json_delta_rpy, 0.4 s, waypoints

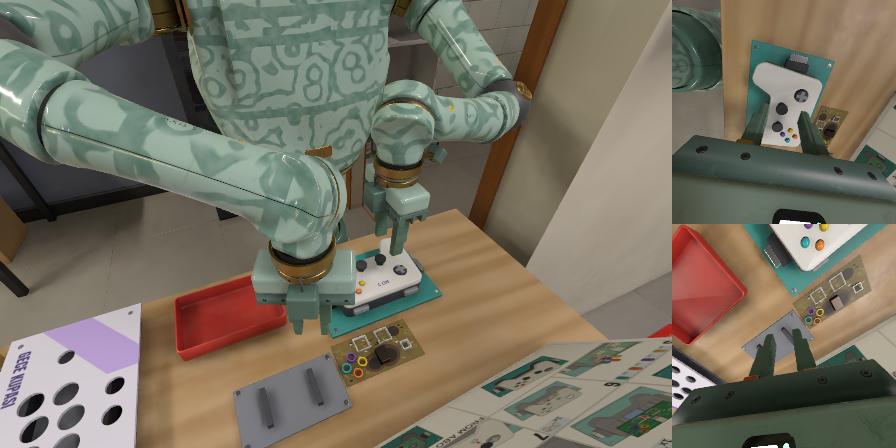R 492 -140 921, 0 0 -100, 40 91 0, 24. L 391 34 926, 1 -1 -100, 100 0 1, 41. Base. Camera 730 -198 1302, -71 28 -65, 39 92 -2

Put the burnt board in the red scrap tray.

{"right": {"position": {"x": 24.0, "y": 68.0, "z": -13.4}, "rotation": {"roll": -0.3, "pitch": -0.5, "yaw": 16.1}}, "left": {"position": {"x": -1.1, "y": 85.5, "z": 35.7}, "rotation": {"roll": 0.4, "pitch": 0.5, "yaw": -0.3}, "grip": 0.91}, "base": {"forward": 0.2, "left": 0.0, "turn_left": 0.0}}
